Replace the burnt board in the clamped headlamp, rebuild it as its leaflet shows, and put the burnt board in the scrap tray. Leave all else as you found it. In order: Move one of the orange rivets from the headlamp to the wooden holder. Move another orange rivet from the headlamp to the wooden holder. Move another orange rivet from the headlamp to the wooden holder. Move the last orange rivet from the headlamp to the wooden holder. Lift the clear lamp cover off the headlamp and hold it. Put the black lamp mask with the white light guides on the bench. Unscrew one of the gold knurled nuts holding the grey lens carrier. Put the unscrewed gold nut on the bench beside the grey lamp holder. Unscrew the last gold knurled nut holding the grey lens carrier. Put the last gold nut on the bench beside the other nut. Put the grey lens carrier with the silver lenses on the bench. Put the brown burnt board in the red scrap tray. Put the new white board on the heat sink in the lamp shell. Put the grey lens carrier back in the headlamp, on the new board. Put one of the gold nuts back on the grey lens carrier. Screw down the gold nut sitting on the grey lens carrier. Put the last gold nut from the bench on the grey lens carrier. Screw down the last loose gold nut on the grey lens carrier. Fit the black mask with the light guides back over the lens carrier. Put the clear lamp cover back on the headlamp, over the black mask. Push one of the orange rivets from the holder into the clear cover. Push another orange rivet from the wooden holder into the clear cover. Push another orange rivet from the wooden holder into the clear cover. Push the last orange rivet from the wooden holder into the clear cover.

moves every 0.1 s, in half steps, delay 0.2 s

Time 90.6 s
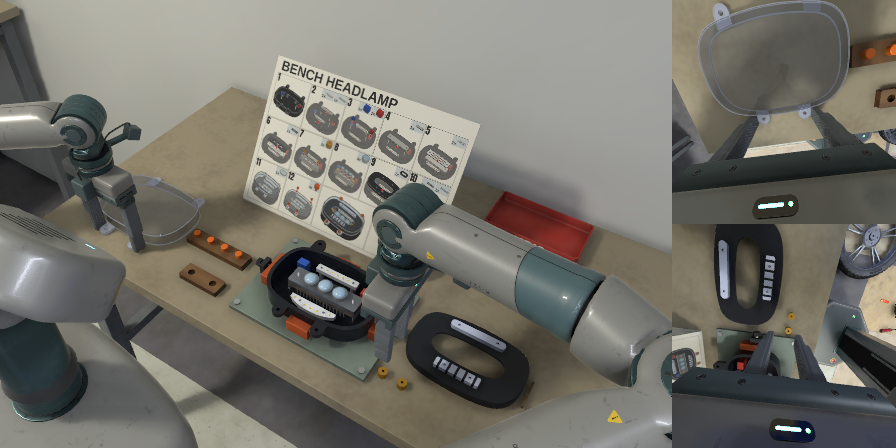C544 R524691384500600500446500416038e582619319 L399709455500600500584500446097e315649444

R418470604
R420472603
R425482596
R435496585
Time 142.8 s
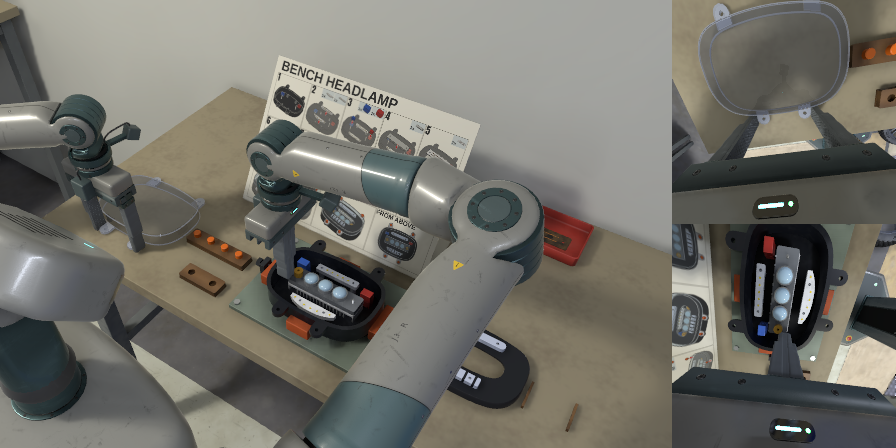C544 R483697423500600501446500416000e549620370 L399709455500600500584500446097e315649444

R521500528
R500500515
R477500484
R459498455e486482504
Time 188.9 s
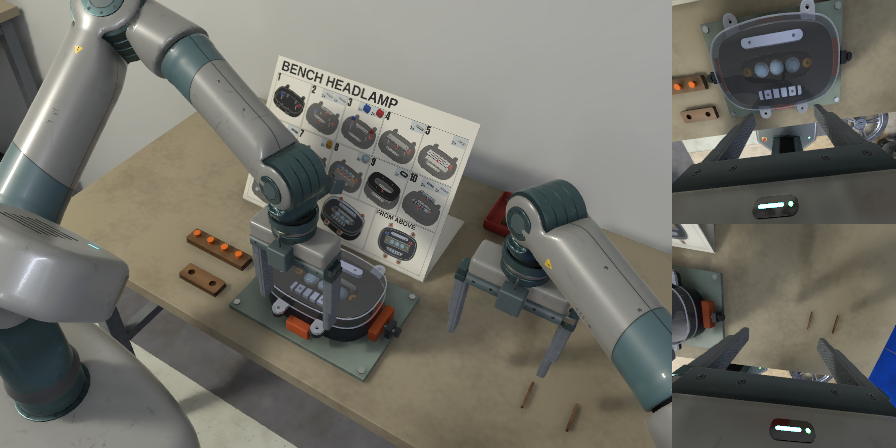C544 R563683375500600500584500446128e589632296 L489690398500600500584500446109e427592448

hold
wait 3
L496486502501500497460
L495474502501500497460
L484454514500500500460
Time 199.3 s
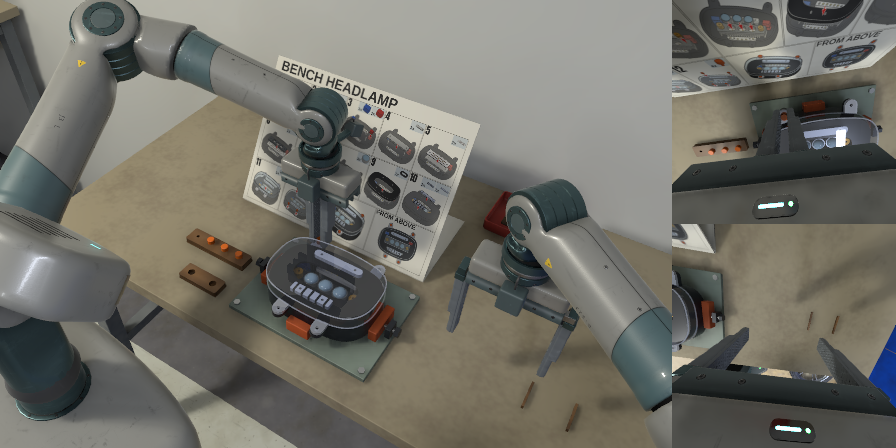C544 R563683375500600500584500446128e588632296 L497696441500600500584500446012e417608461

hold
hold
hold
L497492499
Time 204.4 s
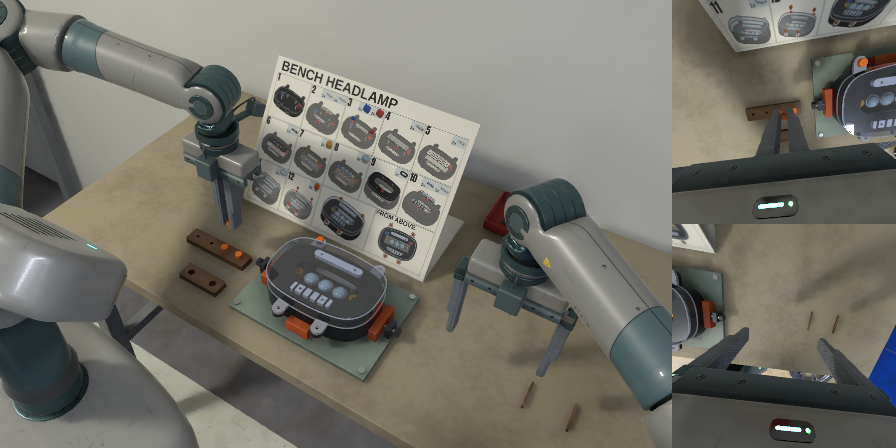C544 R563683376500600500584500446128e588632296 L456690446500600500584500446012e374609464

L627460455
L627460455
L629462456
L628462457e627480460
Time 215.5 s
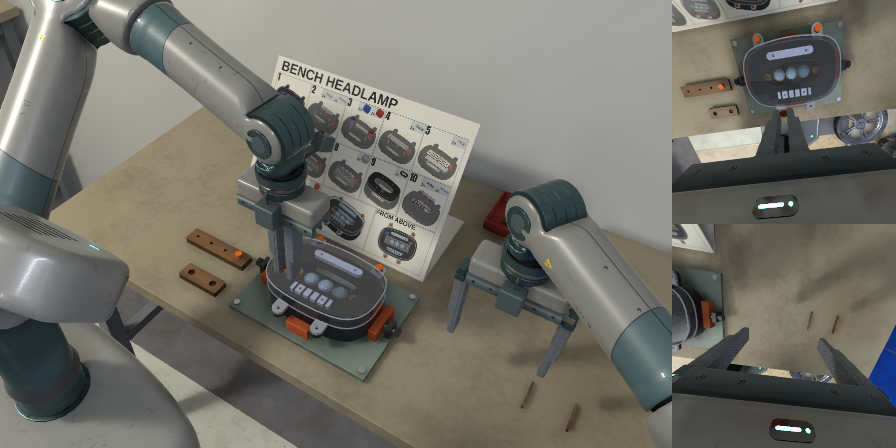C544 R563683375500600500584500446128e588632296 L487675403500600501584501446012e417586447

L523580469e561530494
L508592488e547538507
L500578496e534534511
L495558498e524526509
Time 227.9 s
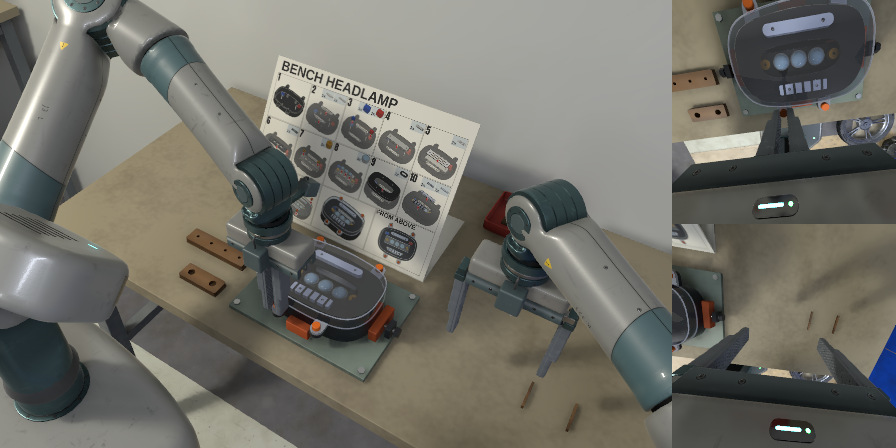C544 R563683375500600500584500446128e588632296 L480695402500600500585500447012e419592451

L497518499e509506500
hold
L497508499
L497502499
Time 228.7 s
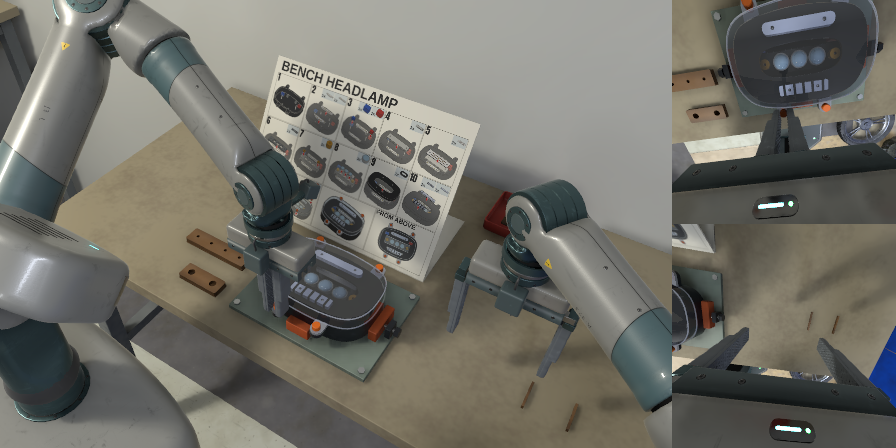C544 R563684375500600500584500446128e588632296 L480696402500600500584500447012e420592450

hold
L499492498500500500514
hold
hold
hold
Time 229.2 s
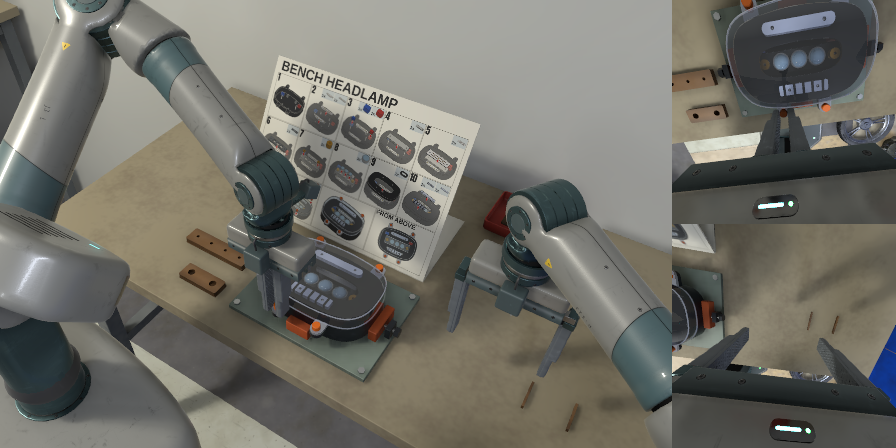C544 R563683375500600500584500446128e588632296 L480695402500600500584500446026e420592450

hold
hold
L496492500
L497482499
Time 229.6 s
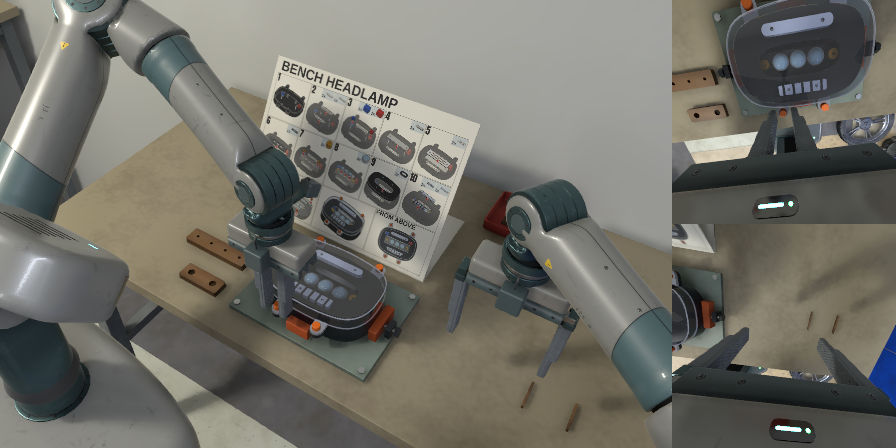C544 R563683375500600500584500446128e588632296 L480695402500600500584500446026e420592450

L496462500
L491440500
L471424500
L446418498
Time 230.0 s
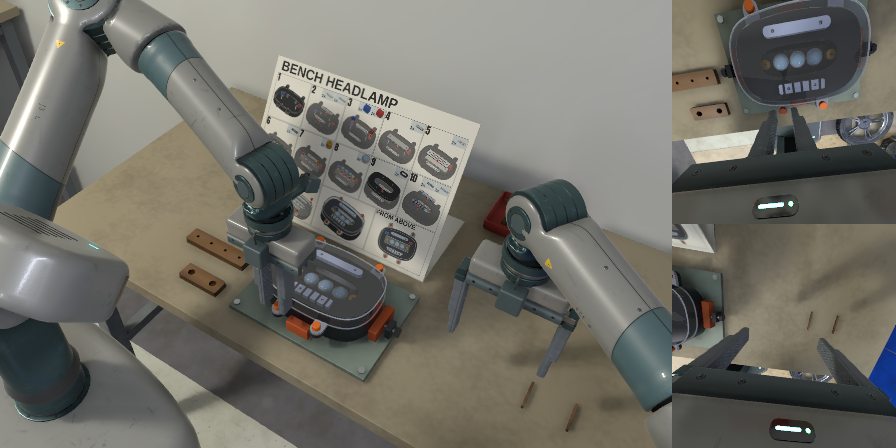C544 R563683375500600500584500446128e588632296 L480691402500600500585500447026e419591450

L422424498
L413432498e402472497
L422446498500500500500e414480495
L440462499
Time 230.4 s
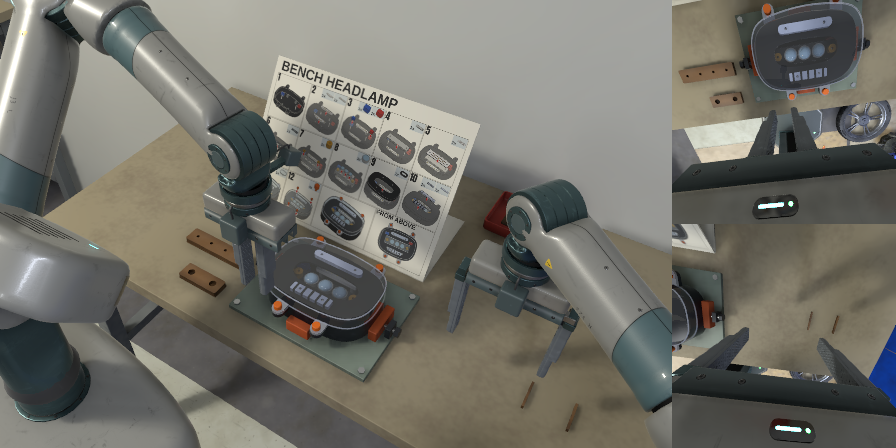C544 R563683375499600500584501446128e588632296 L472679402500600500585500447026e408586449

L462478498
L479488498
hold
hold
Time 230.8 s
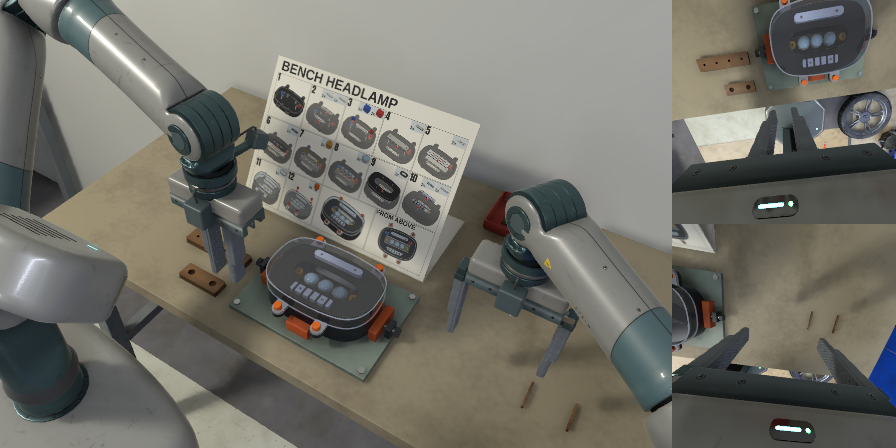C544 R563683375500600500584500446128e588632296 L463673402501600500585499447026e395583448

hold
hold
hold
hold
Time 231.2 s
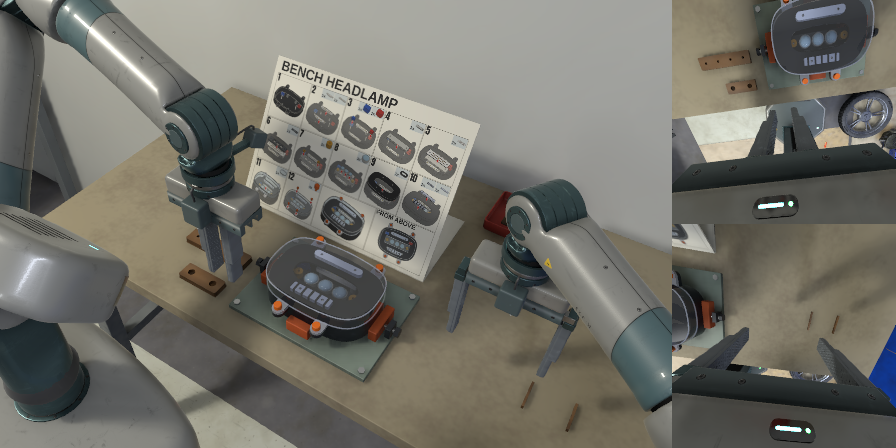C544 R563683375500600500584500446128e588632296 L462672401500600500585500447026e394583448

hold
hold
hold
hold
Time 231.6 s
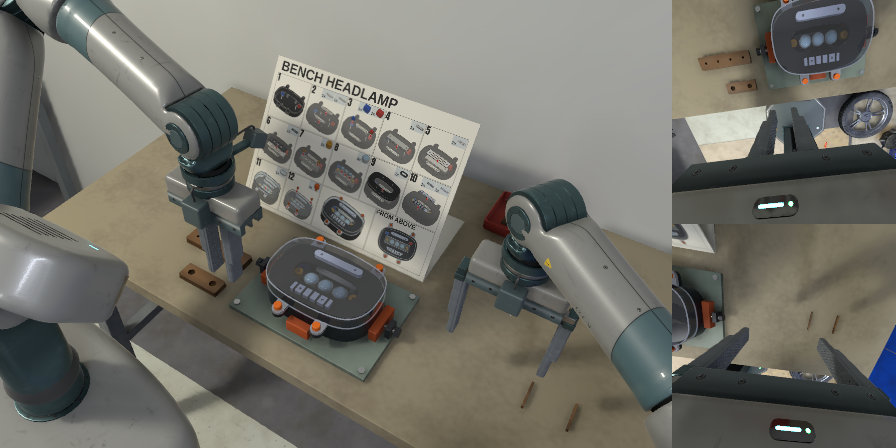C544 R563683375500600500584500446128e588632296 L462672401500600500585500447026e394583448

done
